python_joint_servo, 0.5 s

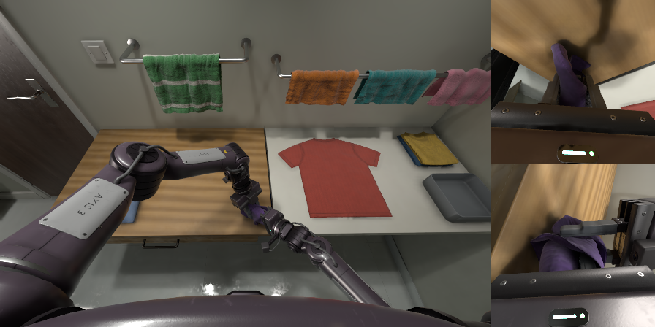R joints -8 23 -30 87 -15 0 97, 461 -34 826, 64 64 -42, 27 32 91, 15. L joints 71 0 -119 48 -51 28 10, 462 -32 820, -30 -30 -90, 71 -70 0, 33. Torso joints 850. Base. Head 0 52. Camera 131 -1 1553, 61 0 -79, 0 -100 0
right.servo_j([-0.146, 0.398, -0.529, 1.514, -0.266, 0.008, 1.701])
right.gripper.move(0.015)
left.servo_j([1.237, 0.002, -2.073, 0.838, -0.898, 0.496, 0.181])
left.gripper.move(0.033)
torso.move(0.850)
base.move(0.000, 0.000, 0.000)
head.move(0.002, 0.907)

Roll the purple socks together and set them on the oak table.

right.servo_j([-0.147, 0.400, -0.528, 1.516, -0.266, 0.008, 1.701])
left.servo_j([1.229, -0.011, -2.093, 0.790, -0.896, 0.525, 0.162])
head.move(0.002, 0.905)
